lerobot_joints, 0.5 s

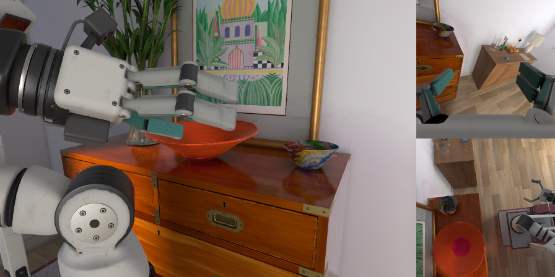R joints 43 -74 -43 141 5 46 109, 285 -222 249, 77 -55 -32, -44 -82 35, 120. Torso joints 379. Camera 25 -390 306, 82 52 -24, 53 -85 -3
{"j1.pos": 43.5, "j2.pos": -73.7, "j3.pos": -43.4, "j4.pos": 141.0, "j5.pos": 5.2, "j6.pos": 46.0, "j7.pos": 108.6, "grip.pos": 100, "t1.pos": 378.8}

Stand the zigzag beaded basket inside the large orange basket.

{"j1.pos": 42.1, "j2.pos": -67.2, "j3.pos": -38.4, "j4.pos": 140.6, "j5.pos": 11.2, "j6.pos": 43.3, "j7.pos": 113.3, "grip.pos": 100, "t1.pos": 378.9}
